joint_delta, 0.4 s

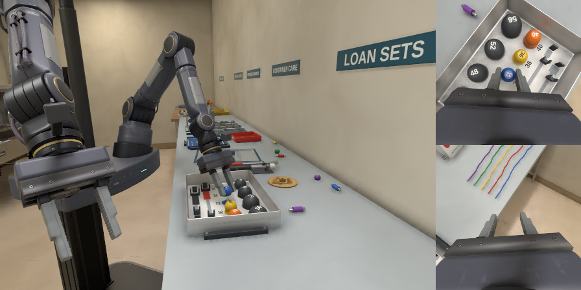R joints -10 26 -47 101 35 14 139, 533 -467 172, 57 -23 -79, -38 -93 0, 51. L joints -25 51 -9 105 73 -5 93, 541 5 46, 48 -26 -84, -49 -87 -1, 30. Torso joints 527. Base. Camera 807 -670 366, -39 89 -24, 92 39 -3

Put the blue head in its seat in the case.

R501500501500500500499500 L538505546499484472493470 B500500500
